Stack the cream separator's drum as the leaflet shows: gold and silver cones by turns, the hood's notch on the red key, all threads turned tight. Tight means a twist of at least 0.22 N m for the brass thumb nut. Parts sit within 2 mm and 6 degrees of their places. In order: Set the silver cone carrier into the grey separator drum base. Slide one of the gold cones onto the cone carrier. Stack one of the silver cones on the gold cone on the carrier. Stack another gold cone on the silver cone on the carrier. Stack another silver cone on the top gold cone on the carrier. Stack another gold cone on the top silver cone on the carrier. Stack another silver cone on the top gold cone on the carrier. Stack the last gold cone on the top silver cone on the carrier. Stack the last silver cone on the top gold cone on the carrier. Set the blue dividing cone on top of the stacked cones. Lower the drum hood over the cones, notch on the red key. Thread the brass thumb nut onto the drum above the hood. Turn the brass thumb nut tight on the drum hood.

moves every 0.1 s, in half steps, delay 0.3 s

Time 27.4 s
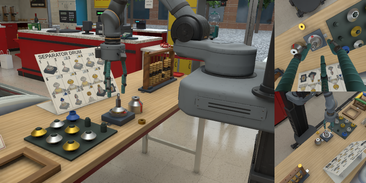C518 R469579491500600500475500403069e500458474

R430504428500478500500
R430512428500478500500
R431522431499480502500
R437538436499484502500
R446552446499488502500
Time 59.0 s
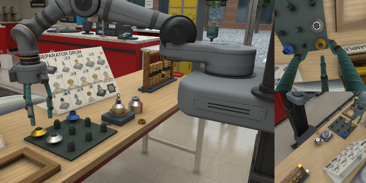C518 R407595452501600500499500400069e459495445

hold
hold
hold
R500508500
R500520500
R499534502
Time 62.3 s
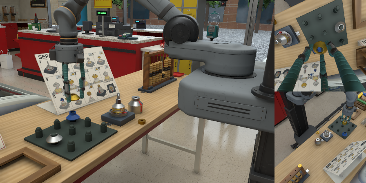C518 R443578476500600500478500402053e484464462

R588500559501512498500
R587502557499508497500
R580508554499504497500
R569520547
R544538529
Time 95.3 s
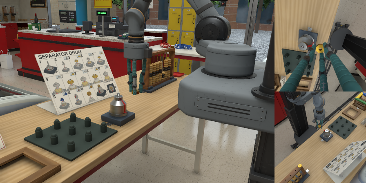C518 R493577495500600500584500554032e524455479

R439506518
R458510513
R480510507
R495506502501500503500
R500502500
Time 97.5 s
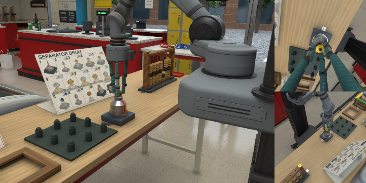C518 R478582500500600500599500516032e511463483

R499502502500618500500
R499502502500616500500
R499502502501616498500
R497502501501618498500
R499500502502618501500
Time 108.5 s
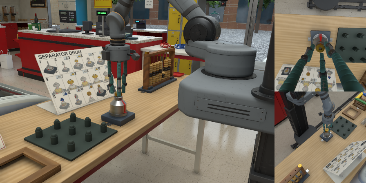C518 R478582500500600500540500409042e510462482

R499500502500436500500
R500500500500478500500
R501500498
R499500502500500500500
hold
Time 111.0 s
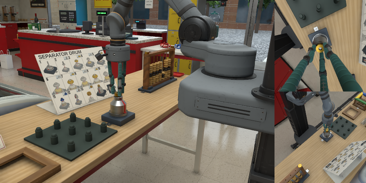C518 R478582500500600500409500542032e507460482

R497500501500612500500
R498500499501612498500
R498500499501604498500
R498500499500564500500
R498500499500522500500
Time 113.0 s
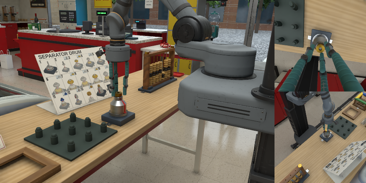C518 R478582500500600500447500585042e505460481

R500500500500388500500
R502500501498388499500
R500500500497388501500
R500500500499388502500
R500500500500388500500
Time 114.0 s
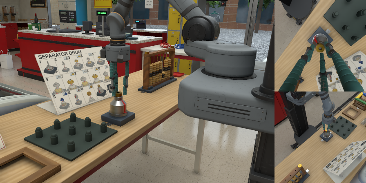C518 R478582500500600500457500410042e509461482

R500500500499388502500
R500500500500388500500
R499500502500388500500
R500500500498396499484
R500500500500434500500
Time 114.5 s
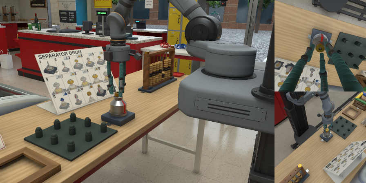C518 R478582500500600500567501426042e510462482

hold
hold
R500500500500500500500
hold
R499500502500508500500
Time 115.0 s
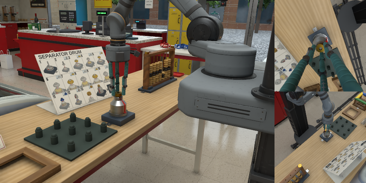C518 R478582500500600500595500468033e511462482

R499500502500548500500
R499500502500592500500
R497500501500610500500e500502500
R497500501500612500500
R499500502500612500500
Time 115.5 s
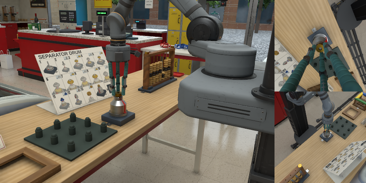C518 R478582500500600500584500445032e510462482

R497500501500612500500
R497500501500612500500
R497500501501612498500
R497500501501612498500
R499500502500612500500
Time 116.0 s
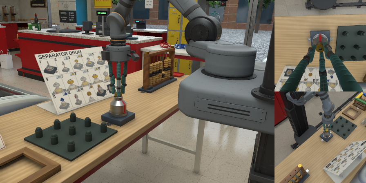C518 R478582500500600500492500400032e510462482

R499500502502612501500
R498500499502612501500
R498500499502612501500
R497500501500612500500
R499500502500612500500
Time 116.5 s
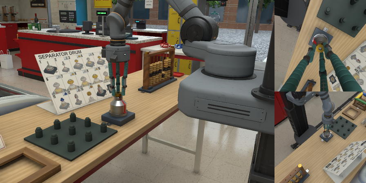C518 R478582500500600500409500459032e508461482

R497500501500612500500e497500501
R498500499501612498500
R498500499501612498500
R498500499501614498500
R498500499503612499500
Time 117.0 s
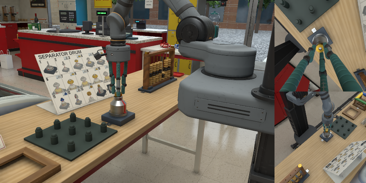C518 R478582500500600500420500560032e506460481

R498500499502612501500
R498500499500604500500
R498500499500564500500
R498500499500522500500
R498500499500504500500
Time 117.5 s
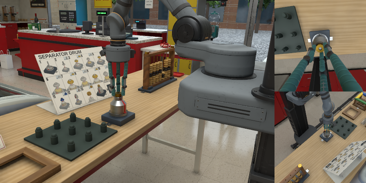C518 R478582500500600500514500599032e504459480

hold
hold
R498500499500498500510
hold
hold
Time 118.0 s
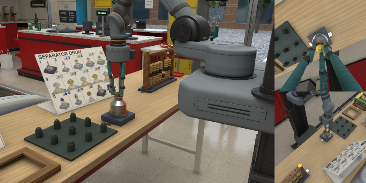C518 R478582500500600500533500594032e504459480

hold
R502500501500492500500
R502500501500450500500
R500500500500406500500
R500500500498388499500
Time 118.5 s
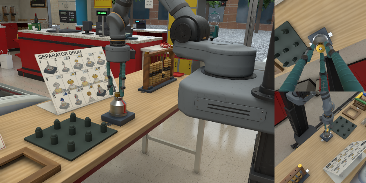C518 R478582500500600500530500595042e504459480

R500500500498386499500
R500500500499384502500e515504506
R500500500499384502500
R502500501500384500500
R500500500500384500500
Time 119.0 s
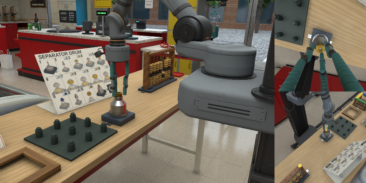C518 R478582500500600500436500577042e506460481

R500500500497384501500
R500500500497384501500
R501500503500384500500
R500500500500384500500
R500500500500384500500
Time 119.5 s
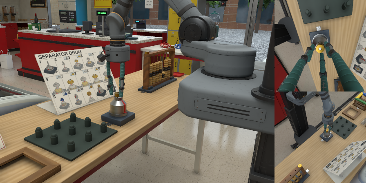C518 R478582500500600500406500466042e508461482

R500500500497384501500
R500500500497384501500
R500500500500384500500
R500500500500384500500
R498500499500384500500
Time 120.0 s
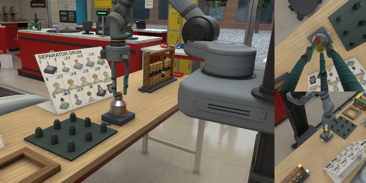C518 R478582500500600500477500403042e509462482

R500500500500384500500
R500500500500384500500
R500500500498384499500
R500500500498384499500e512508503
R500500500499384502500
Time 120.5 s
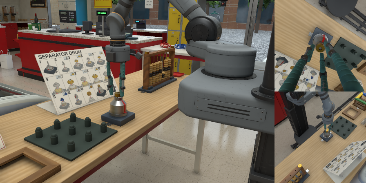C518 R478582500500600500584500445042e510462482

R502500501499384502500
R500500500500384500500
R497500501500392500482
R500500500500434500500
R502500501500478500500
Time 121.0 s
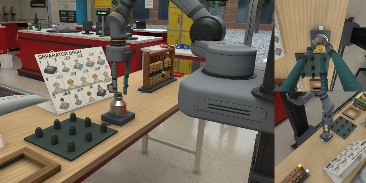C518 R478582500500600500587500550042e512464482

hold
R499500502500500500500
hold
hold
hold
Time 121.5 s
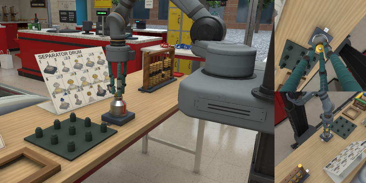C518 R478582500500600500575500566032e512464483

R499500502500546500500
R499500502500594500500
R499500502500610500500
R499500502500610500500
R499500502501608498500
R499500502501608498500
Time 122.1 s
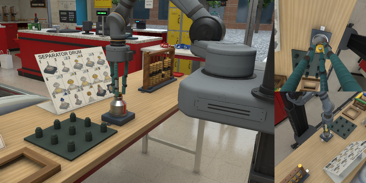C518 R478582500500600500599500516032e512463483

R499500502500610500500
R499500502502610501500
R499500502503610499500
R497500501501610498500
R499500502500610500500
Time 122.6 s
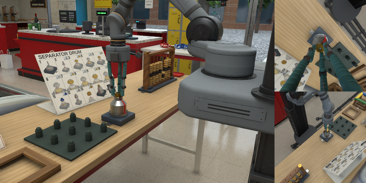C518 R478582500500600500564500423032e510462482

R499500502500610500500e502500501
R499500502500610500500
R499500502502608501500
R497500501503608499500
R497500501501610498500
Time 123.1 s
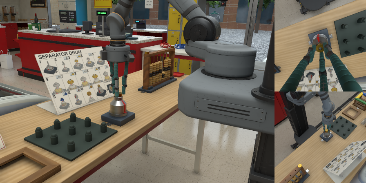C518 R478582500500600500465500406032e509462482

R499500502500610500500
R499500502502610501500
R500500500502610501500
R498500499502608501500
R498500499500608500500
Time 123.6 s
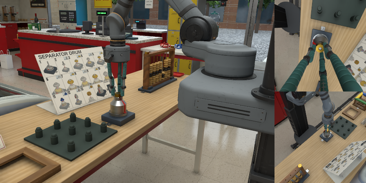C518 R478583500500600500400500494032e507461482

R498500499501608498500
R497500501501596498500
R498500499500582500500
R498500499502566501500e503500499
R498500499502552501500
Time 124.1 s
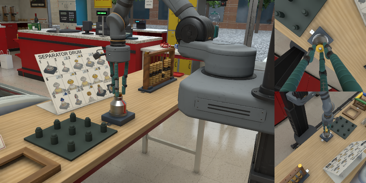C518 R478583500500600500438500579032e505460481

R500500500500540500500
R498500499500532500500
R498498499500526500500
R498498499500522500500
R498498499500518500500
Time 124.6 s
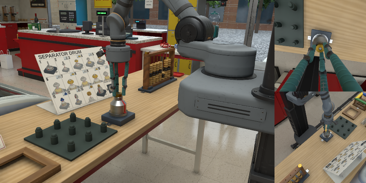C518 R478583500500600500474500597032e505460481

R498498499500514500500
R498500499500512500500
R498500499500510500500
hold
hold
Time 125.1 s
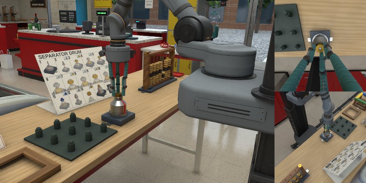C518 R478583500500600500489500599032e505460481

R497500501500502500514
hold
hold
R503500499
R503498499
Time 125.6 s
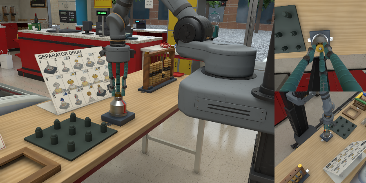C518 R478582500500600500491500600038e505460481

R502490501
R500480500500500500540
R500460500500500500540
R497442501503498503540
R493430506514496514540
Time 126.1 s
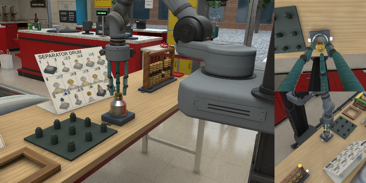C518 R478580500500600500492500600047e506459480

R489426511523492524540
R482424517529492529535
R479428520529492529500
R477436519526492526500
R481446516520492519500
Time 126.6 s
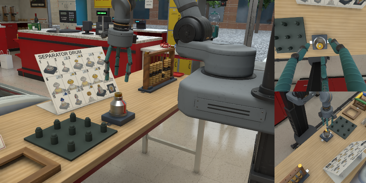C518 R475561502483597516488482598087e522447468

R487464512511496511500
R493482508505500504500
R497492503
R498498499
hold
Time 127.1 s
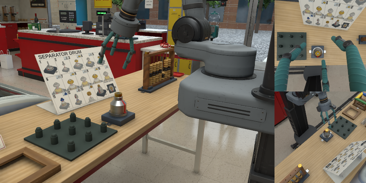C518 R471548506467590530488465593105e532444460

hold
hold
hold
hold
hold
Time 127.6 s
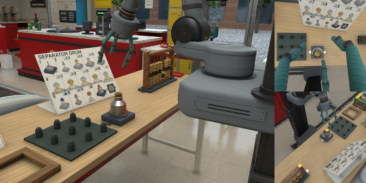C518 R471548506468590530488465593105e532444459

hold
hold
hold
hold
hold
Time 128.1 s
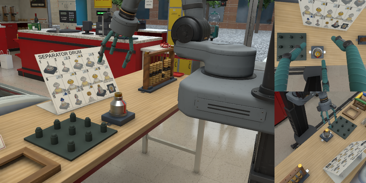C518 R471548506468590530488465593105e532444459

done
